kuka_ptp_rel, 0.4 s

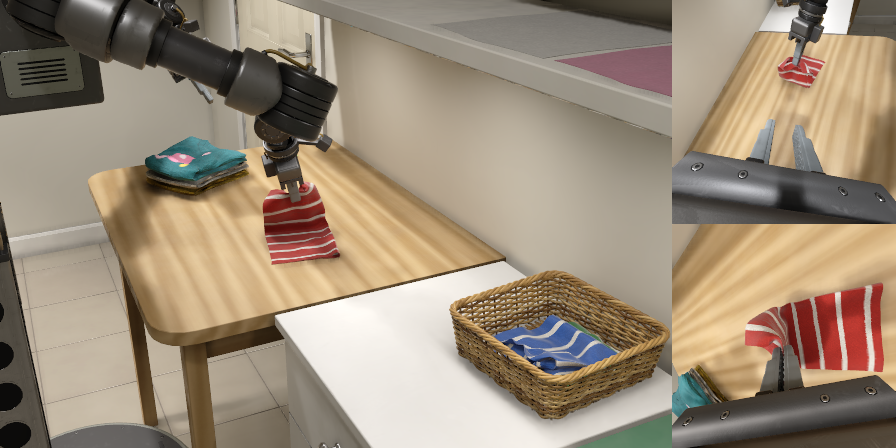R joints 63 25 -90 102 -56 -35 -16, 499 -63 97, 28 32 -91, -18 -91 -37, 3. L joints 86 67 -108 135 -29 -15 53, 426 213 257, 33 -61 -72, -94 -13 -33, 26. Torso joints 863. Camera -36 -1467 691, 37 83 -40, 91 -42 -2

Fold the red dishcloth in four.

R: PTP_REL {A1 -6.70, A2 10.76, A3 1.39, A4 3.38, A5 15.96, A6 4.32, A7 -15.34}
R: GRIP(4.4)
